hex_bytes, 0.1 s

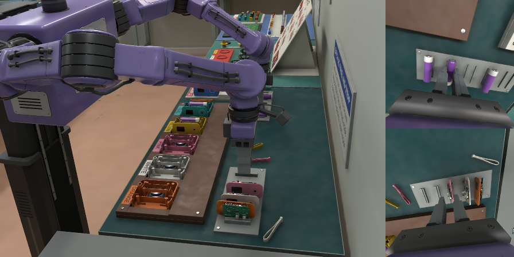R 87 527 859, 0 100 0, -20 0 -98, 21. L 188 594 1351, 0 100 0, 21 0 98, 16. Base. Camera 618, -3 44 90, 100 6 0

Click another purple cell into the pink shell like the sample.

800800800800800800C6A8247CC738800800800FFF800800800
